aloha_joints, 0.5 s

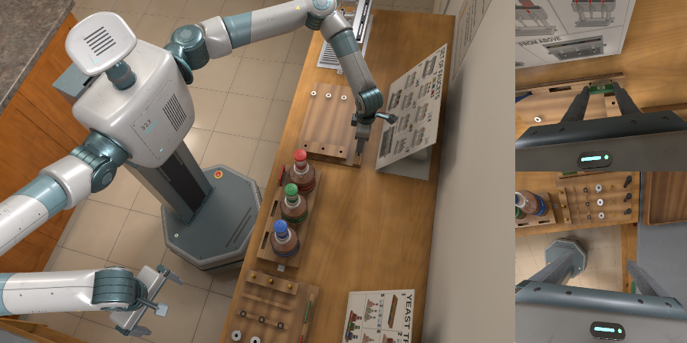R joints -10 122 12 124 117 -73 36, 427 -430 383, 0 0 -100, 0 -100 0, 128. L joints 86 54 -109 91 -93 68 -126, 615 400 83, 0 0 -100, 27 -96 0, 57. Torso joints 745. Base. Camera 819 -334 1345, -34 31 -89, 84 52 -14
[1.504, 0.939, -1.901, 1.589, -1.622, 1.188, -2.204, 0.45, -0.172, 2.133, 0.210, 2.159, 2.049, -1.279, 0.626, 1.00, 0.745, 0.000, 0.000, 0.000]

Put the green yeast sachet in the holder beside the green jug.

[1.535, 0.953, -1.890, 1.611, -1.609, 1.223, -2.202, 0.43, -0.171, 2.133, 0.209, 2.160, 2.049, -1.279, 0.626, 1.00, 0.745, 0.000, 0.000, 0.000]
